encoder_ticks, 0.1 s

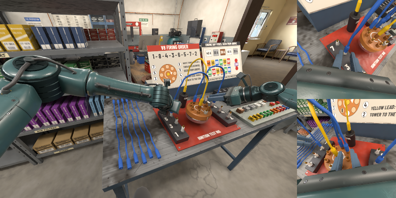R joints 88 77 -92 88 136 -42 -57, 564 -362 1041, 61 61 -51, 71 -70 1, 23. L joints 106 4 -109 93 60 -50 74, 522 -137 1014, 59 -40 -70, -56 -83 0, 23. Torso joints 395. Base. Camera 118 -5 1342, 83 -4 -55, -5 -100 0
3050,2922,1003,3049,3594,1573,1398,23,3252,2089,810,3104,2728,1484,2892,23,395,0,0,2048

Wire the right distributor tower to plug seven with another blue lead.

3087,2983,1017,3083,3560,1500,1434,23,3295,2137,831,3176,2776,1463,2874,23,394,0,0,2048
